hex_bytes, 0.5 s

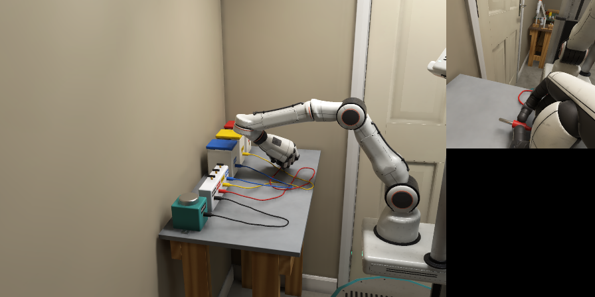R 238 747 1715, 16 87 46, 94 0 -33, 0, tips 24 50 155, 26 78 157, 9 61 93, -14 58 82, -30 58 74. Base. Camera 1624, -2 36 93, 100 4 0

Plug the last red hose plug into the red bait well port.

C246D68DCA7A7E5487FF58038107F38027EF7FA80181B7E57FB81A7EC7F68127EE800800800
